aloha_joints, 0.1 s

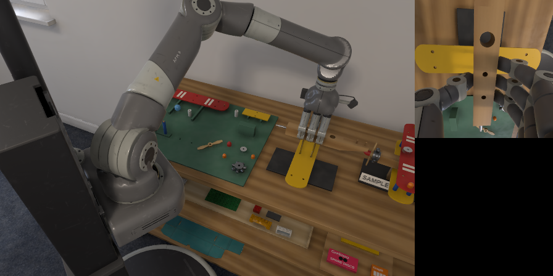R joints -34 60 -63 85 26 84 90, 667 -52 943, -6 -4 -100, -86 -50 8, 26, tips 0 -26 175, 30 24 177, 0 24 177, -30 24 177. Torso joints 773. Base. Camera -50 -518 1636, 40 63 -67, 84 -55 -2
[-0.588, 1.043, -1.091, 1.484, 0.461, 1.464, 1.567, 0.17, 0.000, -0.026, 0.175, 0.030, 0.024, 0.177, 0.000, 0.024, 0.177, -0.030, 0.024, 0.177, 0.773, 0.000, 0.000, 0.000]

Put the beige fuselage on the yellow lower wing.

[-0.590, 1.048, -1.089, 1.489, 0.471, 1.453, 1.568, 0.07, 0.000, -0.009, 0.169, 0.030, 0.014, 0.174, 0.000, 0.013, 0.174, -0.030, 0.014, 0.175, 0.773, 0.000, 0.000, 0.000]
